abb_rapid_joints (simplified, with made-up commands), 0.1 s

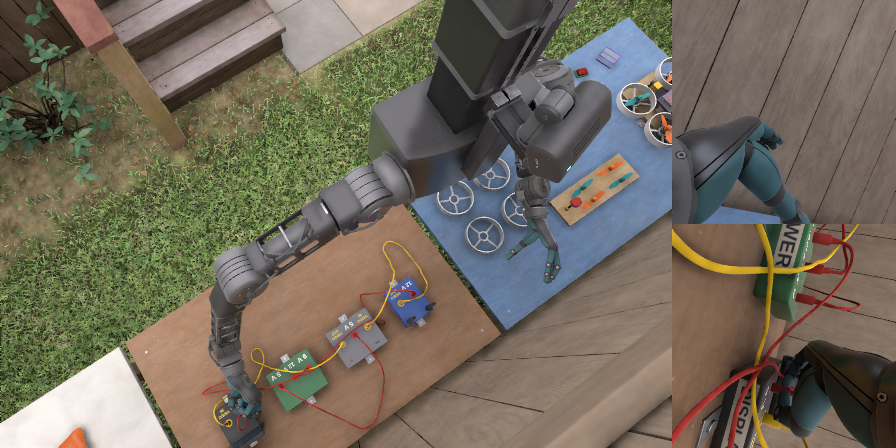R joints 5 86 -83 65 91 59 -54, 301 -791 59, 58 -72 -40, 79 62 3, 0, tips 18 36 106, 20 57 109, 7 44 64, -10 42 57. L joints -42 29 -15 134 -49 -4 119, 351 98 191, 44 -80 -40, -89 -32 -34, 96, tips 15 12 123, 21 -106 124, 4 -106 125, -13 -107 122. Torso joints 440. Base. Camera 333 -471 1530, -25 13 -96, 50 87 -2
T_ROB_R: MoveAbsJ [4.9,85.8,-83.5,65.5,90.9,58.9,-53.5], v10, fine, tool0;
T_ROB_R: g_MoveTo 0.0;
T_ROB_R: Set_thumb [17.9,36.2,106.5];
T_ROB_R: Set_index [19.7,57.2,108.5];
T_ROB_R: Set_middle [6.6,44.2,63.7];
T_ROB_R: Set_ring [-10.3,42.3,56.7];
T_ROB_L: MoveAbsJ [-41.6,29.1,-15.2,133.7,-49.2,-3.6,118.7], v10, fine, tool0;
T_ROB_L: g_MoveTo 96.0;
T_ROB_L: Set_thumb [15.1,12.0,123.1];
T_ROB_L: Set_index [21.1,-105.7,124.2];
T_ROB_L: Set_middle [4.0,-106.2,125.3];
T_ROB_L: Set_ring [-12.5,-106.9,121.5];
Set_torso [440.4];
Set_base [0.0,0.0,0.0];

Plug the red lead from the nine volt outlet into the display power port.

T_ROB_R: MoveAbsJ [4.9,85.8,-83.5,65.4,90.9,58.9,-53.5], v10, fine, tool0;
T_ROB_R: g_MoveTo 10.9;
T_ROB_R: Set_thumb [17.4,27.2,107.9];
T_ROB_R: Set_index [18.0,66.8,107.8];
T_ROB_R: Set_middle [6.6,43.7,70.4];
T_ROB_R: Set_ring [-10.3,41.7,63.9];
Set_base [0.1,0.0,0.0];
